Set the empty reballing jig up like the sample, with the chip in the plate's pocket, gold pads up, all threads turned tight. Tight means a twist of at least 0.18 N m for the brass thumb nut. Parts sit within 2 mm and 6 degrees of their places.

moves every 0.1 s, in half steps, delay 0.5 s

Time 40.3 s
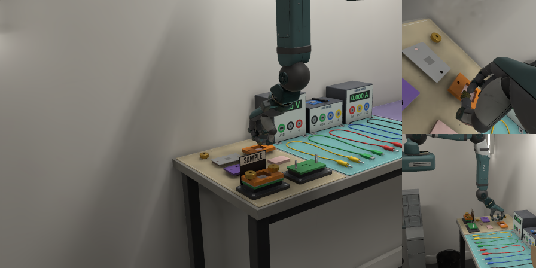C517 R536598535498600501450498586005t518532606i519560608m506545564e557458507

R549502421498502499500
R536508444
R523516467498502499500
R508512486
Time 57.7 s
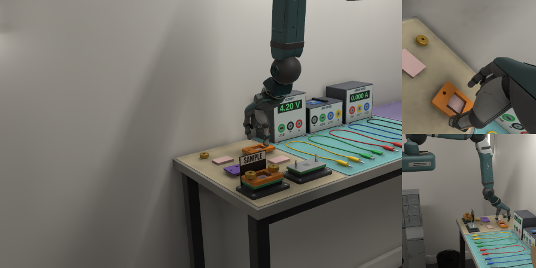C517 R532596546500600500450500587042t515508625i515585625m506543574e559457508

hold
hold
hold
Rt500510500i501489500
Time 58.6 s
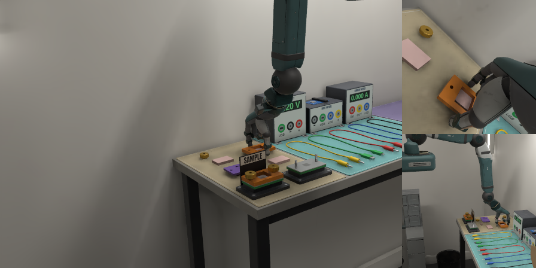C517 R532602546500600500450500587041t515508625i515585625m506543574e559463508

Rt501510499i501488499
Ri501490499m500500497
R500498500t500514498i501488498m500500497
R500494500m500500497
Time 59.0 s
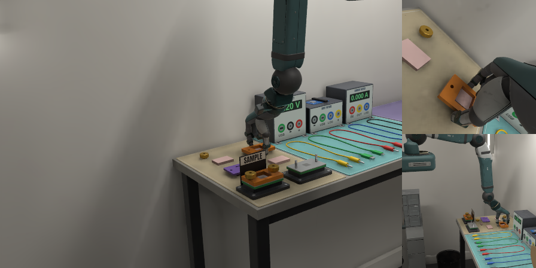C517 R532602546500600500450500587032t515514625i515579625m506543574e559463508

R500482500m500500497
R501466498
R506452487i501487498m500500497
R516446469499502502500
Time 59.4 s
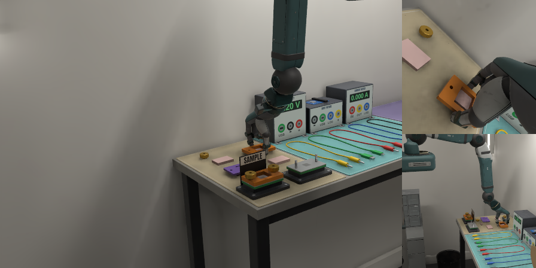C517 R532602546500600500450500587031t516514625i515575625m506543571e559463508

R528456448
R539478428t501512499m500500497
R544494417
R546498412
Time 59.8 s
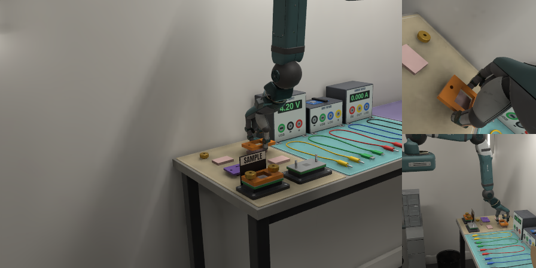C517 R533597546500600500450500587030t515515624i515576625m506544568e559459508

R548500412t501513498m500501499
R548502412
R545502413498500499500
R545500415
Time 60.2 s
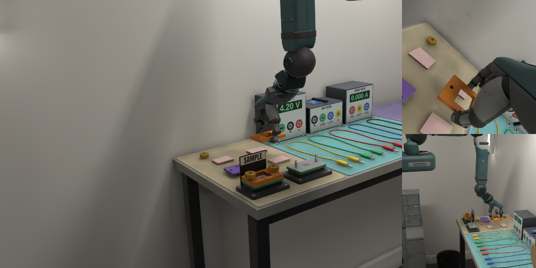C517 R539589533499600500451499587030t515514624i515576625m506544564e559449507

R536504429499500502500
R525510453
R514510475
hold
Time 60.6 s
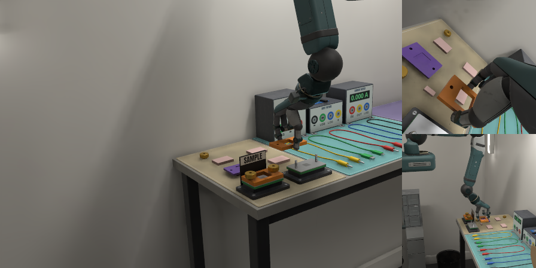C517 R549589514499600500451500587031t515514624i515575625m506544563e558450507

hold
R500500500
hold
hold
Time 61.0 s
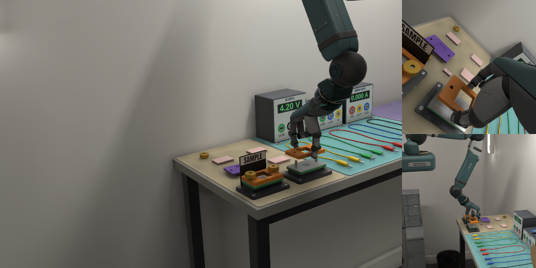C517 R556591501498600500451499587031t515514624i515575625m506545563e557456507

R500502500501498498500
hold
R500504500502498501500
R500506500
R500506500500500500500
R499508502
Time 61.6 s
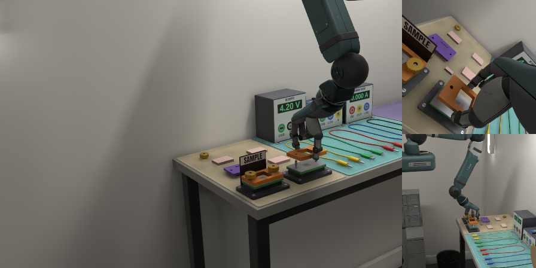C517 R556591500498600499451500587031t515514624i515575625m506545563e557457507

R499508502
R500506500
hold
hold
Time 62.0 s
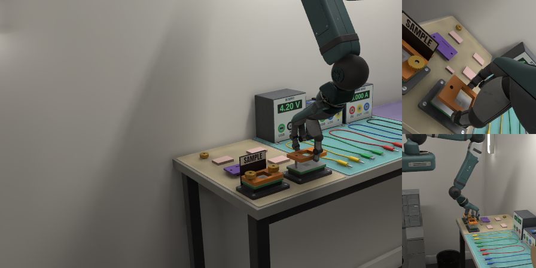C517 R557592500499600501449499586031t515514624i515575625m506545563e557458507

hold
R500510500
R500518500
R500518500
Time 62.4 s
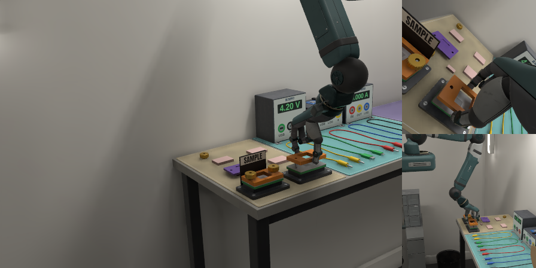C517 R556594501499600500450499586031t515514624i515575625m506545563e557460507

R501514498
hold
hold
Rt500512499
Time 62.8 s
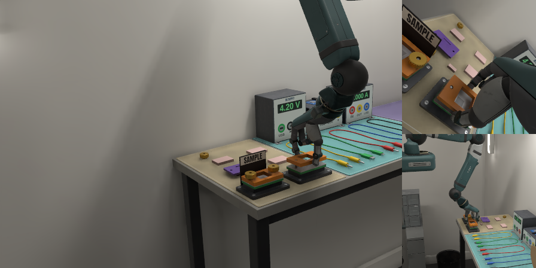C517 R556595500499600500450499586031t515514624i515575625m506545563e557461507

hold
Rt500509499i501490498
Rt500503500i500497500
Rt500499500i500501500
Rt500497500i500503500
Rt500495500i500505500
Rt500494500i500508500m500499505
Rt500497500m500498507
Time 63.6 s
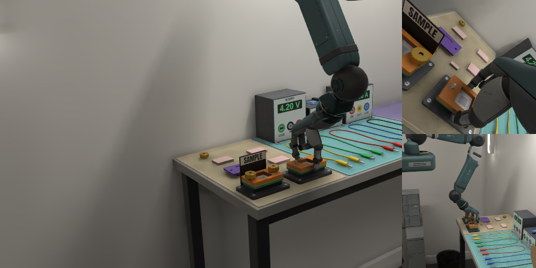C517 R556598500499600500450499586032t515513624i515576625m506545563e557464507

Rt500499500i500503500m500498508
R500498500t500501500m500500506
R500484500m500501505
R499470502t500501500
R500466500
R500470500
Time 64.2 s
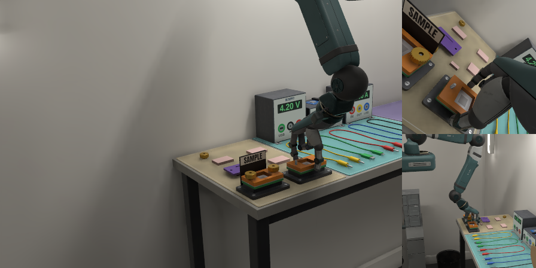C517 R556598500499600500450499586041t515508624i515584626m506543567e557464507

R500482500
hold
hold
hold
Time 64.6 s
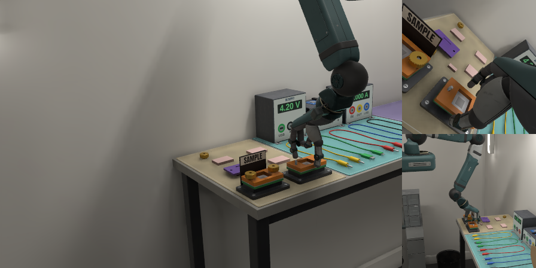C517 R556594500499600500450499586040t515509624i515584625m506543574e557460507

R489492507501504504500t500511500i500489500
R476486516499508510500
R463490526499512516500t500511500i500488500
R449496537500516521500t500503500
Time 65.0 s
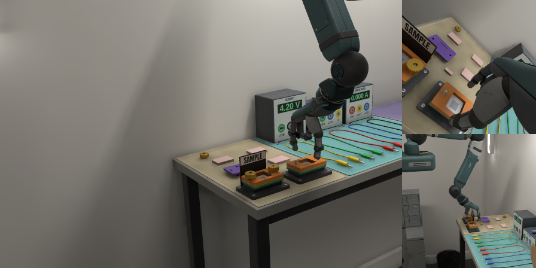C517 R556590501499600500450499586040t515509624i515584625m506544574e557456507

R443500541499518525500t500502500
R442502541499518525500t500503500
R442502541498518527500t500502499i501496499
R442500541498518527500t500508498i501491498m500500498
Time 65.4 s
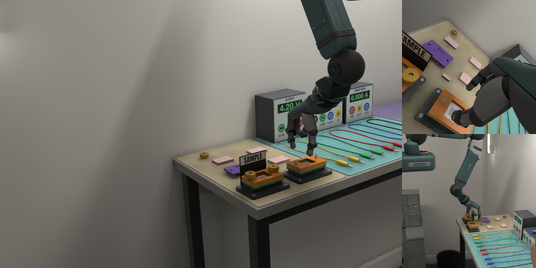C517 R553588503494600500453497588027t515517625i515575626m506544574e556455506

R442500541496518526500t500501500i500501500m500500501
R443502541496518526500i500503501m500500501
R442502541496516528500m500500501
R442500541496516528500i500502500
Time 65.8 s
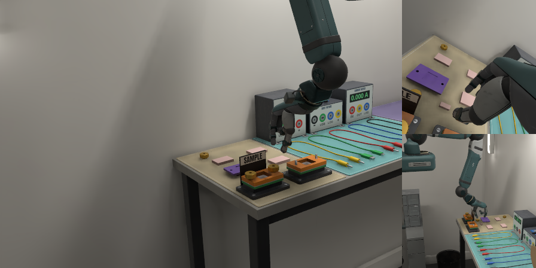C517 R540588512476597501467491594021t515521625i515571626m506544574e553455504

R443502541496516528500
R443502543493516529500
R441502543493516529500
R442502541493514529500
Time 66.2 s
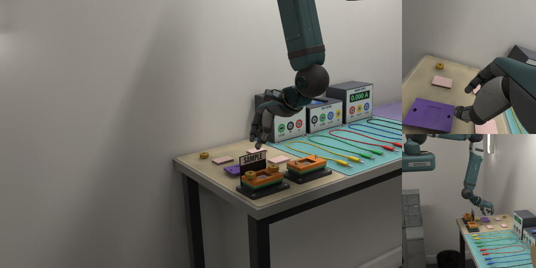C517 R526589521457590503482488598019t515523624i515570625m506543574e551458502

R443502541493514529500
R445504542493514529500
R449518537492512527500
R455534532493510523500
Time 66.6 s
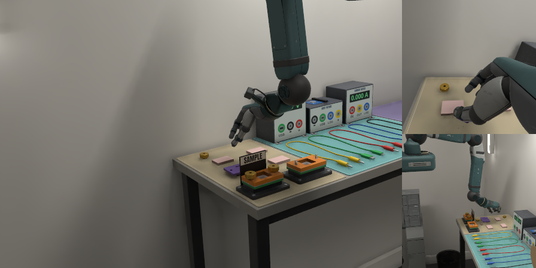C517 R513588530439579505496490599020t515523624i516571625m506543574e548463500

R475542522496506513500
R493542508498502506500
R501526502
hold
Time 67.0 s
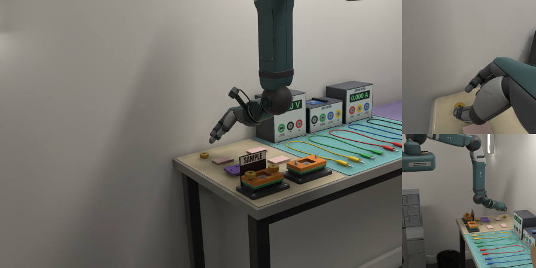C517 R499589540424564508508496600020t515523624i516571625m506543574e547470498

hold
hold
hold
hold
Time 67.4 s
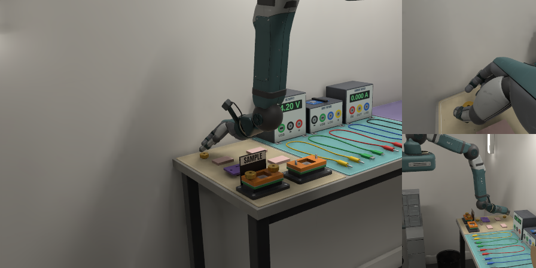C517 R494597543418557509511500599020t515523624i516571625m506543574e548483495

R502514501500500500500
R500528500
R500530500
R502520501
R502512501
hold
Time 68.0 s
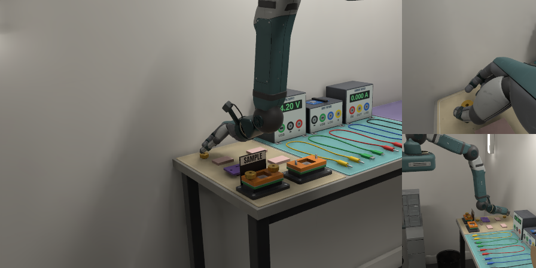C517 R494598543419557509511500599020t515523624i516571625m506543574e548484495

hold
hold
Rt500505500i500496500
hold
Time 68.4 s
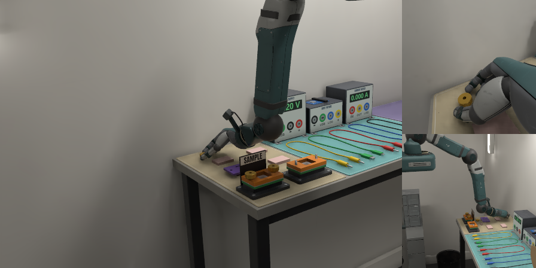C517 R494603543419557509511500599020t515523624i516571625m506543574e550490493

Rt499505500i499496500
Rt499505500i499496500
Rt499504500i500496500
Rt499505500i500495500
Rt500502499i501497499
Rt500507498i501493498m500500499
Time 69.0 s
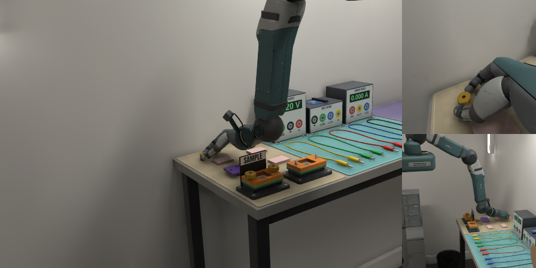C517 R494604543419557509511500599016t516526624i516569625m506543574e550491493

Rt501511497i502489497m500500497
Rt500507498i501494498
R500496500t499506499i500495499m500500497
R500490500i500496499m500500497
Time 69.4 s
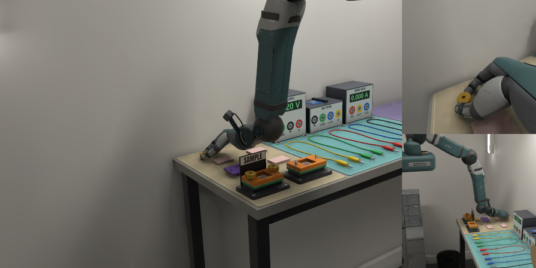C517 R494603543419557509511500599011t516529625i515566626m506543574e550491493

R500478500t500505499m500500497
R502462501i501495499m500500497
R508446494
R520438483m500500497
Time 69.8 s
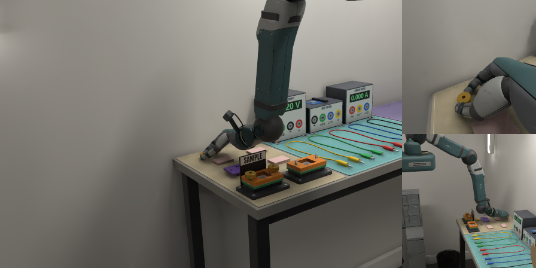C517 R494604543419557509511500599010t516529624i516565625m506543572e550491493

R537446467500502500500t501506498i500494498
R557464450t502507498i501493498m500501497
R569484439500502500500t501509498i501491498
R575494433500504500500t501510498i501491498m500501498
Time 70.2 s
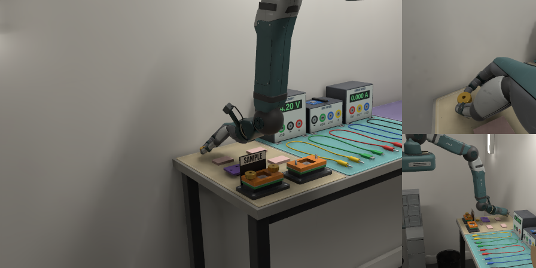C517 R495597543419557510512500599010t515529625i515565625m507544568e549485495

R577500432499504502500t501511497i502489497
R580502430499504502500t501512496i502488496
R580502430500504500500m500500499
R580502430500504500500
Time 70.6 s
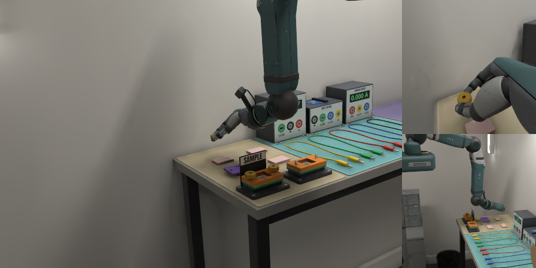C517 R505587535419558511513500599010t516529624i515565625m507544565e547472498

R579500432499506502500
R579500432499506502500
R577500433502506501500
R574502435500508500500
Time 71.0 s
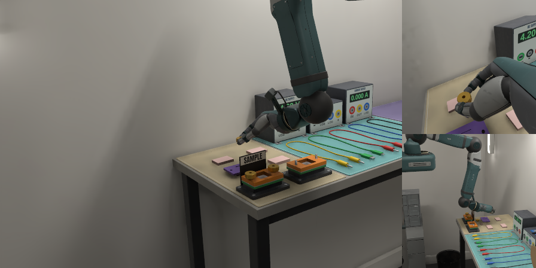C517 R522587520419558513516500599010t516530624i516564625m507545564e549473500

R560510447500508500500
R537522469
R517522486
Rt501508498i501493498
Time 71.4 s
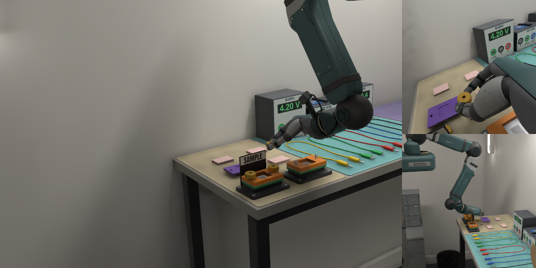C517 R539587505420558517521500598010t516530624i515564625m507545563e553479501

R501502498t500505499i500496499
R500500500m500500501
hold
Rm500500502
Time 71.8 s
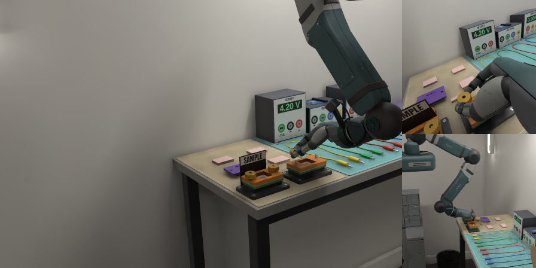C517 R550590496421558521525500597010t516530624i515564625m507545563e559489500

R498500499499498496500
R498502499
R500504500
R500506500
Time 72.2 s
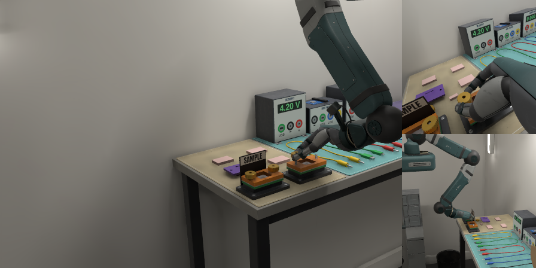C517 R551591496421558521525500597011t516529624i515565625m507545563e559491500

R500506500
R500508500
R500508500
R500506500
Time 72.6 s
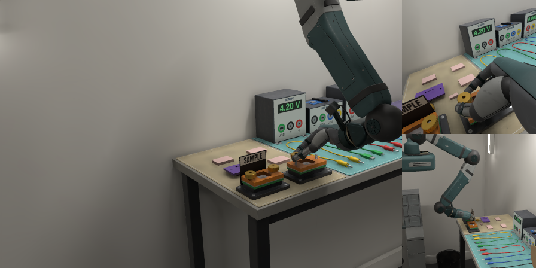C517 R550591495422559520524499597011t516529624i515565625m507545565e559490500

R500506500
hold
R500502500
hold
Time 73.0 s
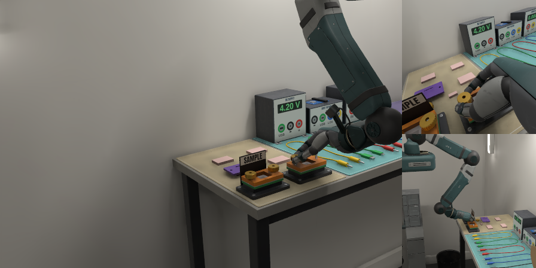C517 R550593495422559520524499597011t516529624i515565625m507545565e559491499

hold
Rt500504499i500496499
Rt500501500i500499500
Rt500499500i500501500
Rt500498500i500502500
Rt500498500
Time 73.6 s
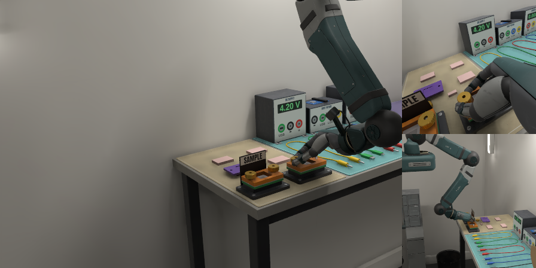C517 R550594495422559520524499597012t516529624i515566625m507545565e559492499

hold
R500500500501500498500t500498500m500500501
R500498500498496493500m500499505
R498498501498494487500t499498500m500500504
R497496503496490478500m500501504
R497496503496488474500m499501503
R497494503494486471500
R498494501494484471500m500500502
R495496503496480472500m500500502
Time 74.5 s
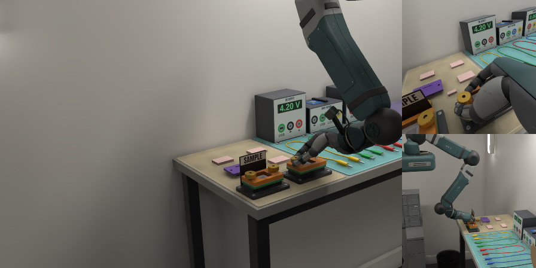C517 R550594495424562518523499597015t516526624i515568625m507544567e559491499

R495498503498478472500
R496496501500478473500m500500502
R496496501500476473500
R495498503501476475500m500499501
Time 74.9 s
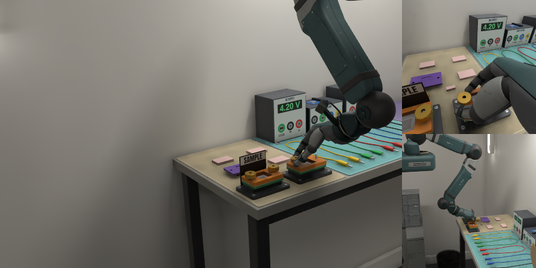C517 R550593496436576509513499599016t515525624i515568625m506545571e557482502

R495498503503476476500m500499501
R496498501505474476500
R496498501505472476500
R494498500505472478500
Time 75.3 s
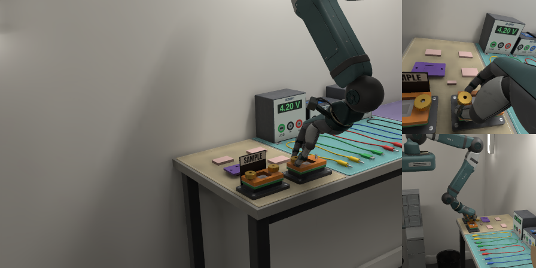C517 R550593496453588499497499600016t515525624i515568625m506545573e555473504

R494498498506472479500
R496500499508472480500
R496500499510472482500
R496500499510472482500
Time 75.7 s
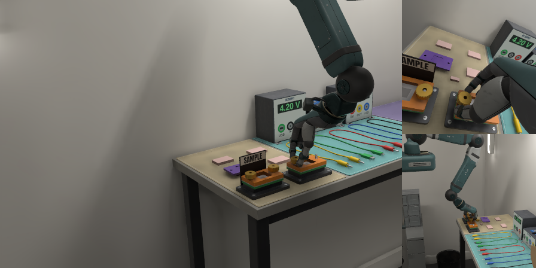C517 R550593496471595494478499597016t515525624i515568625m506544574e554466504

R496500499507472483500
R496500499506478487500
R495500496505484491500
R482500484504484495500
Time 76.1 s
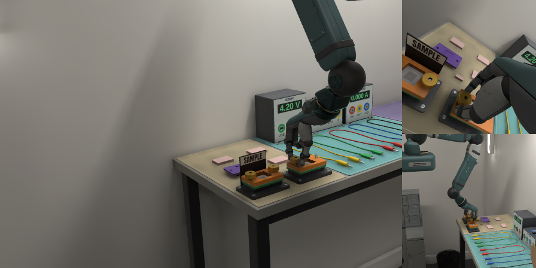C517 R550593496487599495457499590015t515525624i515568625m506544574e552461503

R471500472501484498500
R488500463500488500500
R515500465500496500500
R528500498499508502500
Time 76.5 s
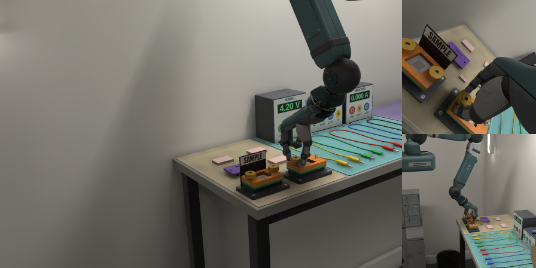C517 R549593496499600499441500581015t515525624i515568625m506544574e550459502

R529500536499518502500
R541500538500520500500
R554500527498520499500i499497500
R519500541i499492499
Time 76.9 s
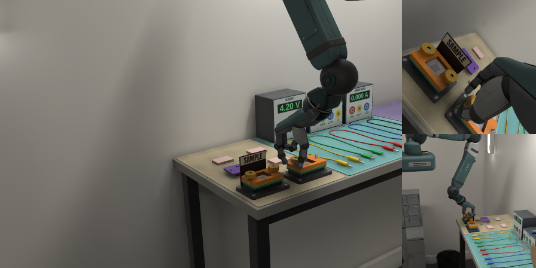C517 R547593490501600500433500575015t515525624i515568625m506544574e545459498

R467500559500502500500
R454500526501492498500i500499500
R465500477500486500500
R461500465500482500500t504501500
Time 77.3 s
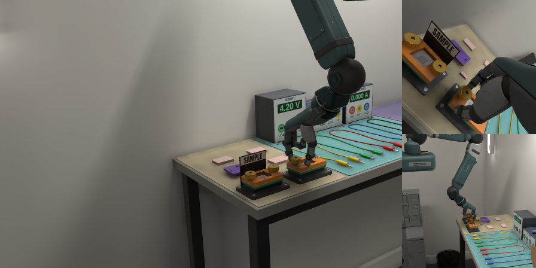C517 R553593495500600500442500582019t515525624i515575626m506544574e551460502

R452500473500482500500t510503501
R485498460502488501500t511509500
R532500443t507510499
R547500477499508502500t501503500
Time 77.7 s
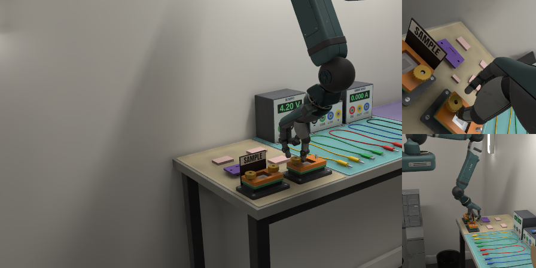C517 R549593501500600500442500581017t508524624i515568625m506543574e553457504

R537500524499518502500t498500500
R540500533500520500500t497498500
R553500525498520499500
R519500541i499491499
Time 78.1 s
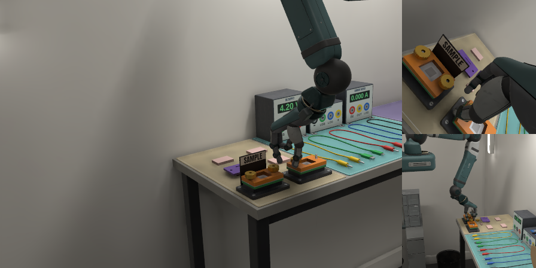C517 R545593492501600500433500575016t517525625i516568626m506543574e545458498

R470500564i499493499
R463500552i500498499
Ri500501500
R501498504
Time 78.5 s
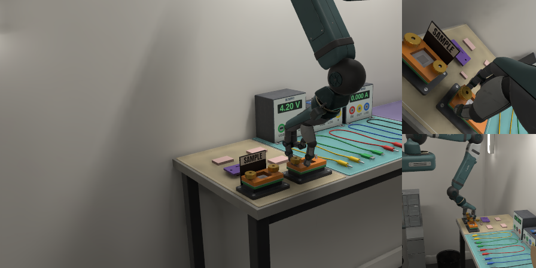C517 R553593495500600500442500582019t516526624i515575626m506543574e551460502

hold
R499500496500498500500
R491502474500492500500
R480500454500484500500
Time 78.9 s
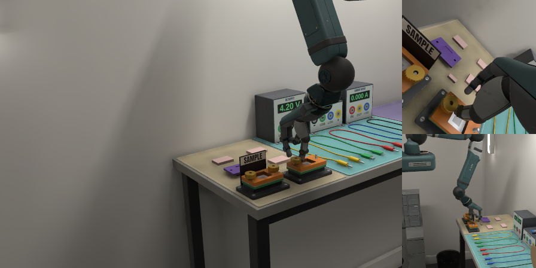C517 R550594504500600500445500584015t515525624i515567625m506543574e554457505

R462500461500482500500
R449500474500484500500t510501501
R483500459500488500500t510508500
R533500441t506509499
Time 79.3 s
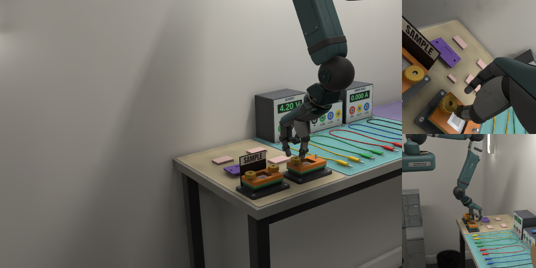C517 R550593503500600500444500583016t515525624i515568626m506544574e554457505

R547500477499508502500t501503500
R536500526499516502500t498500500
R539500535500520500500
R553500526500520500500
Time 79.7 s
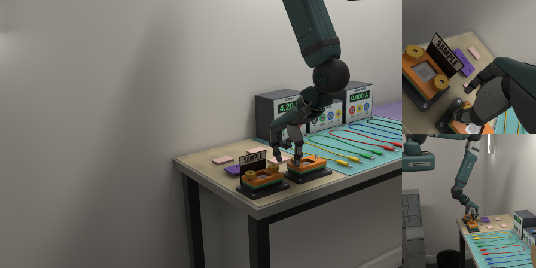C517 R543593496500600500434500576020t515521625i515568626m506544574e546457499

R519500541500512500500i499491499
R469500562500502500500i500494499
R454500526501492498500i500498500
R464500474500486500500
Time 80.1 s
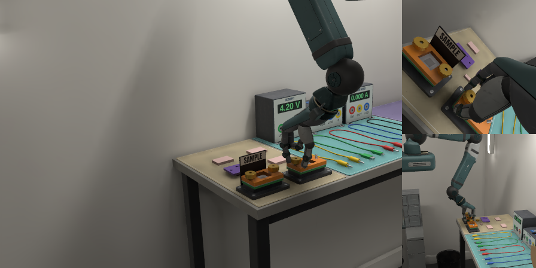C517 R550593493500600500439500579018t516526625i516574626m506544574e548460500

R461498465500482500500i500501500
R451498475500482500500t510503500
R483500459500488500500t511508500
R533502441t507510499
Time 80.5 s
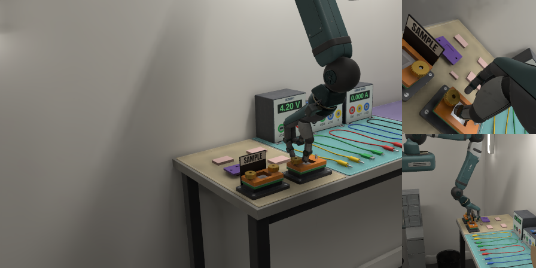C517 R551593502500600500444500583015t515525625i515567625m506543574e554458505

R547500475499508502500t501503500
R537498524499516502500t498500500
R539500535500520500500t497499500
R553502526500520500500
